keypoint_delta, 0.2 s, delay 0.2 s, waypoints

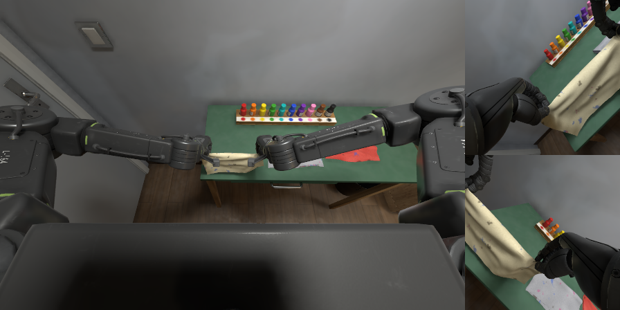R 102 542 293, 0 100 1, -13 -1 99, 0, tips 14 37 103, 19 48 105, 4 45 104, -8 36 47, -18 35 42. L -93 542 293, 0 100 0, -15 0 -99, 0, tips 14 -39 101, 19 -49 105, 5 -46 103, -8 -36 47, -18 -35 43. Base. Head 0 62. Camera 1492, 0 88 47, 100 0 0

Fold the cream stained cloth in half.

R500510504t502515493i499491496m500494497r500500500l501499501 L500510504499499496501499504t500490495i499508497m500503498r501501501l501501501 B500500500 E500500
